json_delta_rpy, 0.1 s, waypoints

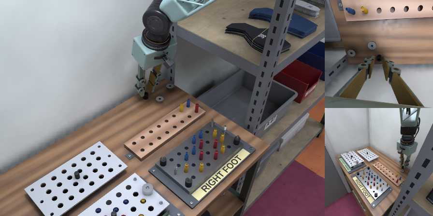R 990 466 904, 26 1 -97, -3 100 0, 30. Base. Camera 153 950 1688, 61 -41 -68, -54 -84 1

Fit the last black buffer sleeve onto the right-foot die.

{"arm": {"position": {"x": 0.1, "y": -0.1, "z": -7.7}, "rotation": {"roll": -0.1, "pitch": 0.2, "yaw": 0.1}}, "base": {"forward": 0.4, "left": 0.3, "turn_left": 0.0}}
